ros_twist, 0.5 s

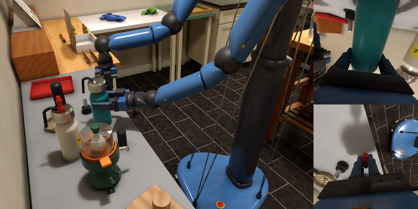R 596 -184 65, 2 0 -100, -100 -4 -2, 18. L 644 -29 115, 92 -39 -8, 39 92 0, 75. Base. Camera 635 835 640, -22 -80 -55, -96 27 -1

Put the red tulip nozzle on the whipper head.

right_twist: {linear: {x: 0.022, y: 0.043, z: 0.233}, angular: {x: -0.09, y: -0.42, z: 0.96}}
right_gripper: {position: 0.000}
left_twist: {linear: {x: 0.000, y: 0.000, z: 0.000}, angular: {x: 0.00, y: 0.00, z: 0.00}}
left_gripper: {position: 0.065}
cmd_vel: {linear: {x: 0.000, y: 0.000}, angular: {z: 0.000}}
